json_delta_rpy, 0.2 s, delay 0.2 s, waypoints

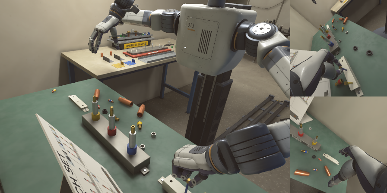R 430 -260 262, 0 0 -100, 100 0 0, 96, tips 15 -12 123, 21 106 124, 4 106 125, -13 107 122, -28 104 102. L 552 329 85, 1 0 -100, 0 100 0, 0, tips 15 -36 124, 17 -57 126, 6 -44 70, -10 -40 61, -21 -40 56. Base. Camera 879 488 502, -60 -64 -48, -75 66 7

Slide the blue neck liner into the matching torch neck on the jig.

{"right": {"position": {"x": 0.0, "y": 0.1, "z": 0.0}, "thumb": {"thumb_x": -0.1, "thumb_y": 0.1, "thumb_z": 0.0}, "index": {"index_x": 0.0, "index_y": -0.1, "index_z": 0.0}, "middle": {"middle_x": 0.0, "middle_y": -0.1, "middle_z": 0.0}, "ring": {"ring_x": 0.0, "ring_y": -0.1, "ring_z": 0.0}, "little": {"little_x": 0.0, "little_y": -0.1, "little_z": 0.1}}, "left": {"position": {"x": -0.1, "y": 0.1, "z": 0.3}, "rotation": {"roll": 0.0, "pitch": 0.7, "yaw": 0.0}, "thumb": {"thumb_x": 0.8, "thumb_y": -10.4, "thumb_z": -3.1}, "index": {"index_x": 1.0, "index_y": 10.3, "index_z": -3.4}, "middle": {"middle_x": 0.0, "middle_y": 0.0, "middle_z": -3.0}, "ring": {"ring_x": 0.0, "ring_y": 0.0, "ring_z": -2.9}, "little": {"little_x": 0.5, "little_y": -0.5, "little_z": -2.0}}, "base": {"forward": 0.4, "left": -0.6, "turn_left": 0.0}}
